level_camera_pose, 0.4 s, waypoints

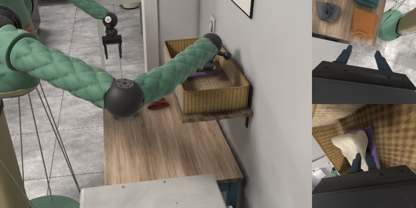R 172 732 1511, -9 75 65, 10 66 -75, 19. L -274 911 2045, 6 91 -42, -99 0 -14, 68. Base. Camera 1871, -2 52 86, 100 3 0
R543683628491575565510566425019 L432728761506591458401500486068 B500500500

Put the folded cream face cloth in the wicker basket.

R543682627491577563510564424026 L431728761
